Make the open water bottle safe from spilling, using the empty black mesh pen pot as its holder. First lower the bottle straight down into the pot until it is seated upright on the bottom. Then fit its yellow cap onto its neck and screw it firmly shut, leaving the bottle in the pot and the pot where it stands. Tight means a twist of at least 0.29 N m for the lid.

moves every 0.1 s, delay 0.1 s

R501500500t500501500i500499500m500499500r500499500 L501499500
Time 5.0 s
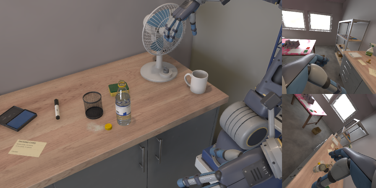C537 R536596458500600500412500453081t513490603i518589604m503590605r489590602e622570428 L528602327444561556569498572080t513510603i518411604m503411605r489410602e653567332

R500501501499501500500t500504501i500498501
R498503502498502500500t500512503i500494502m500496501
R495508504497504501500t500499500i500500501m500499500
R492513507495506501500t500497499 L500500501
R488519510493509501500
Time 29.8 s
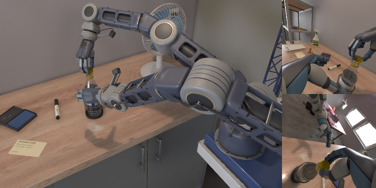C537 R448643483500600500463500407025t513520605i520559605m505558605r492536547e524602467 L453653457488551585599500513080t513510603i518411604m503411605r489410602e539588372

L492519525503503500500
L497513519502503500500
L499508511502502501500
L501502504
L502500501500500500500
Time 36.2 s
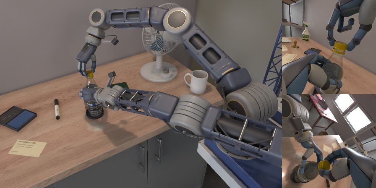C537 R447647483500600500430500429024t514521604i520558605m505557605r492536547e538591473 L448668482493547588600500508054t514493605i518427605m503426605r490428602e537626390

R502501499500548500500
R502502499500547500500
R502502499500544500500
R502501500500536500500
R502501500501527500500
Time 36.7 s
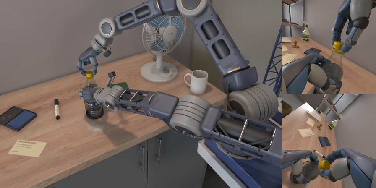C537 R448647482500600500401501515024t513520604i520557605m505557605r492536547e543566456 L448668482493547588600500508054t514493605i518427605m503426605r490428602e537626390

R502501500501523500500
R502501499500523500500
R502501499500525500500
R502501499500528500500
R501501499500529500500
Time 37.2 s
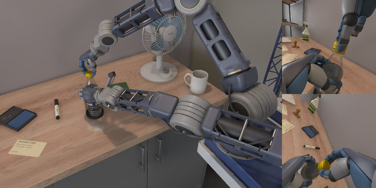C537 R448647482500600500416500554024t513520604i520557605m505557605r492536547e541563451 L448668482493547588600500508054t513493605i518427605m503426605r490428602e537626390

R501501500500534500500e486507497
R501501499500541500500e482515504
R501501499501543500500e479522508
R501501499501538500500e479526509
R502501499500527500500t501509498i499496499m500497499e484521507
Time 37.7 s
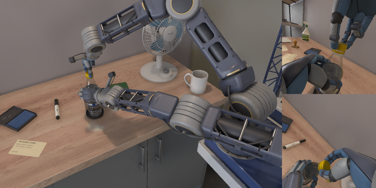C537 R448647482500600500475500597024t513520604i520557605m505557605r492536547e531572452 L448668482493547588600500508054t513493605i518427605m503426605r490428602e537626390

R502501499500513500500t501500500i500500501m500499500
Rt500498500i500502500m500502500
Rt500496500i500504500m500504500
Rt500496500m500504500
Ri500503500
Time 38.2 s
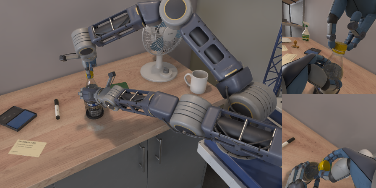C537 R448647482500600500493500600029t513518604i520560605m505559605r492536547e530574453 L448668482493547588600500508054t513493605i518427605m503426605r490428602e537626390

Rt500499500m500502500r500499502
Ri500501500r500499504
R501498500500493500500t500497500i500504500m500504500r500499504e506501509 Lt496476496i500514499m501505500r500504500
R501498500500480500500r500499505e518503522
R502498501500468500500r500499504e528502528
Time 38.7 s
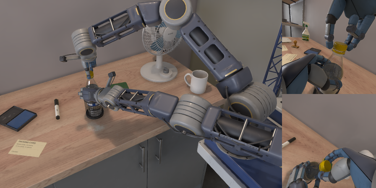C537 R448648482500600500488500599036t513515604i520563605m505563605r492535550e530574454 L448668482493547588600500508054t513493605i518428605m504426605r490428602e537626391

R501498500500459500500r500499504
R501498500500454500500r500500502
R502499500499453500500
R502499500499455501500e527515527
R501498499500458501500
